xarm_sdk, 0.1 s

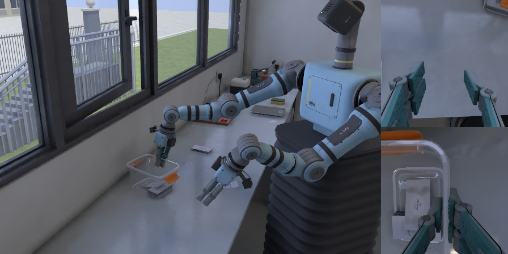R 556 -412 89, 20 -13 -97, -87 -49 -11, 5. L 540 22 176, 32 -45 -83, -71 -70 11, 53. Camera 1015 937 792, -38 -85 -35, -91 40 2
right.set_servo_cartesian([555.9, -412.2, 88.6, -173.5, -11.8, -62.1])
right.set_gripper_position(36)
left.set_servo_cartesian([540.0, 21.8, 175.8, 172.5, -32.8, -41.1])
left.set_gripper_position(379)

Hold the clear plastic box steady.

right.set_servo_cartesian([556.1, -412.3, 88.4, -173.5, -11.8, -62.1])
right.set_gripper_position(320)
left.set_servo_cartesian([540.0, 21.9, 175.7, 172.5, -32.8, -41.1])
